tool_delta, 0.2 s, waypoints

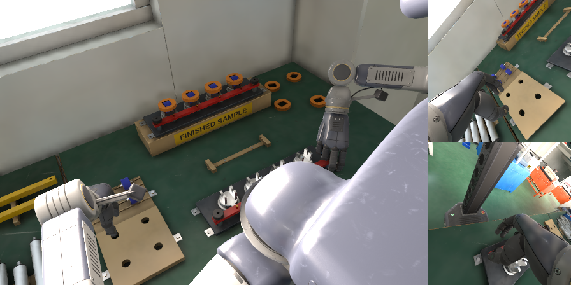R 276 700 656, 1 100 0, -26 0 -96, 44, tips 17 12 125, 24 71 125, 6 71 125, -10 41 66, -21 39 59. L -272 607 427, 0 100 0, 25 0 -97, 33, tips 16 -23 124, 23 -71 125, 6 -71 125, -10 -40 66, -21 -39 60. Base. Camera 760, -6 68 73, 100 8 0

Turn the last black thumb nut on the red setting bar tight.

R492513499500500500490t501511499i500500500m500499500r500500500l500500500 L500500500500500500501t500500500i500500500m500500500r500500499l500500500 B500500500
